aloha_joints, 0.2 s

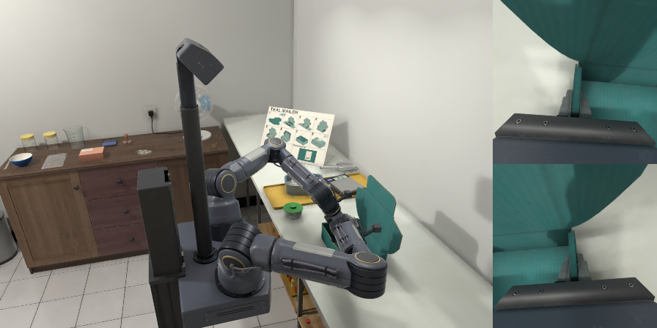R joints 36 76 61 111 -128 72 87, 542 -127 31, 56 -4 -83, -7 -100 0, 10. L joints 32 76 59 106 -124 66 79, 556 98 26, 54 -4 -84, -7 -100 0, 9. Torso joints 582. Base. Camera -96 -1046 935, 19 88 -43, 97 -23 -4
[0.556, 1.321, 1.026, 1.851, -2.167, 1.145, 1.378, 0.09, 0.620, 1.324, 1.061, 1.933, -2.235, 1.258, 1.516, 0.09, 0.582, 0.000, 0.000, 0.000]

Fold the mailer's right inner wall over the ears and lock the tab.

[0.564, 1.337, 1.008, 1.856, -2.221, 1.133, 1.403, 0.08, 0.619, 1.350, 1.031, 1.919, -2.263, 1.242, 1.525, 0.08, 0.580, 0.000, 0.000, 0.000]
